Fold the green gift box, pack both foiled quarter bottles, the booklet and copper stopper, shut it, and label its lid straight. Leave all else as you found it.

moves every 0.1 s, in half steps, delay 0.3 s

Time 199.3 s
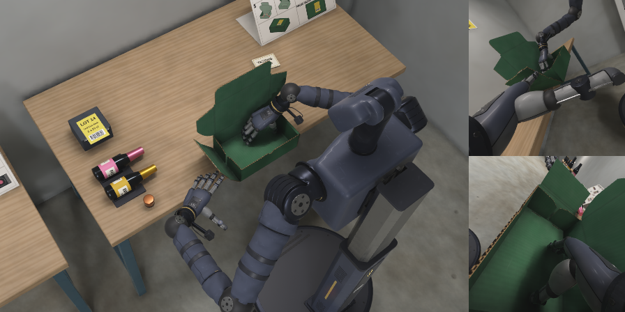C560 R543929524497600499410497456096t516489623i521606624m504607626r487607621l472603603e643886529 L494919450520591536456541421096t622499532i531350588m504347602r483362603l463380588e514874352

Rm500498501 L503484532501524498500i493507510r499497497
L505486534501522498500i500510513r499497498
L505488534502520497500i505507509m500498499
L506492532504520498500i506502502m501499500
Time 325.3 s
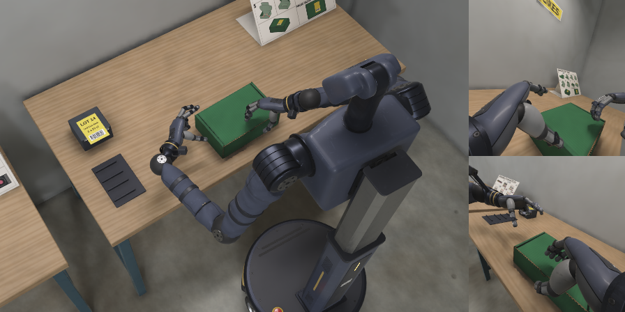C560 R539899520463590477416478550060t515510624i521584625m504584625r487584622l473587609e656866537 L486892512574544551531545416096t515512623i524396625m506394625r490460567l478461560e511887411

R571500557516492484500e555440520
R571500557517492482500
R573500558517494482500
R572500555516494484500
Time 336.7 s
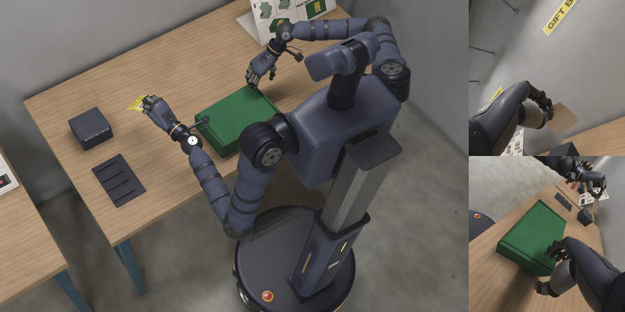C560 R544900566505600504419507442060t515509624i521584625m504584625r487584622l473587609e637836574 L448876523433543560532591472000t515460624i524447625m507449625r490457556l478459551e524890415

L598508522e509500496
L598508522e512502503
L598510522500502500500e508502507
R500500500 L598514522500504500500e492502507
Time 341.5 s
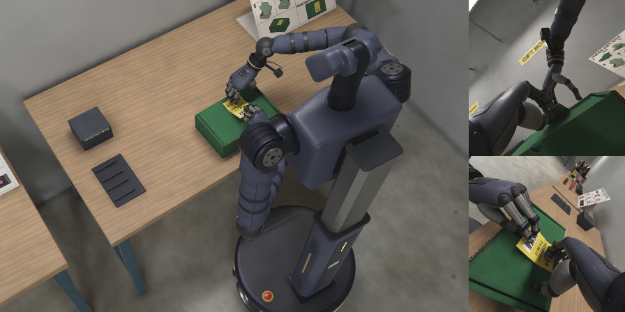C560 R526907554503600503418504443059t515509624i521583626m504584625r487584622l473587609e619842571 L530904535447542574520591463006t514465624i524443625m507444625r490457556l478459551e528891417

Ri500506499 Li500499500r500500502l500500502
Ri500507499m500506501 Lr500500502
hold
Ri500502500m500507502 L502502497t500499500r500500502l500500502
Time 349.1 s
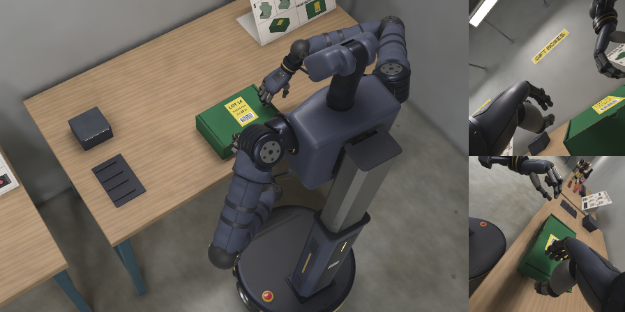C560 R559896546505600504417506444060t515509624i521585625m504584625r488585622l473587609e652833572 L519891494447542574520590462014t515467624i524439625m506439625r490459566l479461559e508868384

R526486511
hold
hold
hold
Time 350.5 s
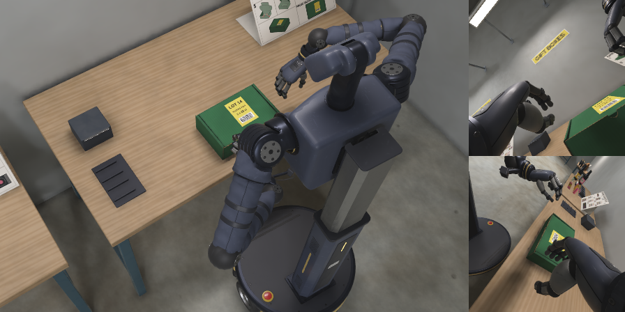C560 R570890550506600503417507444060t515509624i521585625m504584625r488585622l473587609e663828569 L520891493447542574520590462014t515467624i524439625m506439625r490459566l479461559e508868384

hold
hold
hold
hold
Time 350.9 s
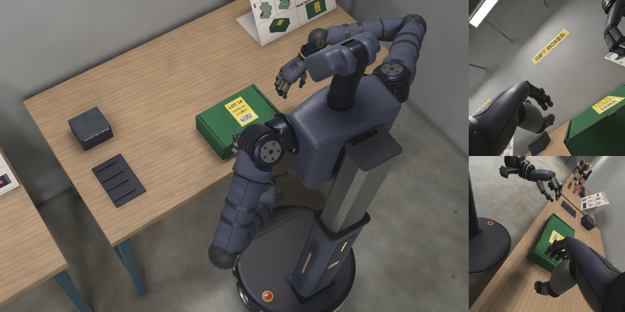C560 R570890550506600503417507444060t515509624i521585625m504584625r488585622l473587609e663828569 L520891493447542574520590462014t515467624i524439625m506439625r490459566l479461559e508868384

hold
hold
hold
hold
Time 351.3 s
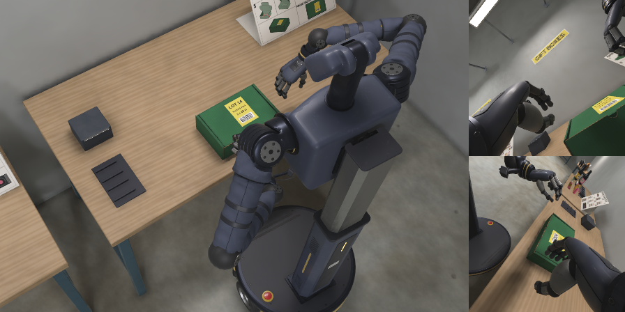C560 R570890550506600503417507444060t515509624i521585625m504584625r488585622l473587609e663828569 L520891493447542574520590462014t515467624i524439625m506439625r490459566l479461559e508868384

done
